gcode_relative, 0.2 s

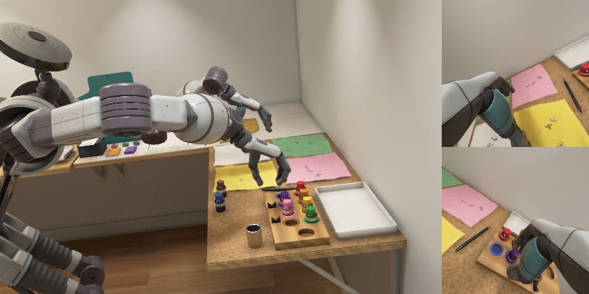R 811 -272 117, 1 1 -100, 98 -21 1, 42, tips 22 27 153, 30 89 155, 6 89 154. L 854 47 187, 0 0 -100, -100 0 0, 119, tips 22 14 152, 30 -130 154, 6 -130 154. Base. Camera 414 -1594 759, 17 92 -34, 97 -23 -13

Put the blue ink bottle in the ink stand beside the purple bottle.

T1 G91 G1 X-31.4 Y16.5 Z-1.0
